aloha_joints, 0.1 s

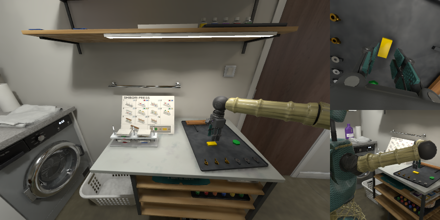R joints 138 66 43 111 -74 -82 -48, 657 -435 77, 1 -1 -100, 99 -10 1, 40. Torso joints 458. Base. Camera 141 -18 539, 89 -16 -43, -18 -98 0
[2.409, 1.146, 0.747, 1.931, -1.300, -1.433, -0.838, 0.35, 0.458, 0.000, 0.000, 0.000]

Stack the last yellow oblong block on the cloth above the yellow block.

[2.404, 1.146, 0.743, 1.933, -1.304, -1.425, -0.837, 0.35, 0.458, 0.000, 0.000, 0.000]
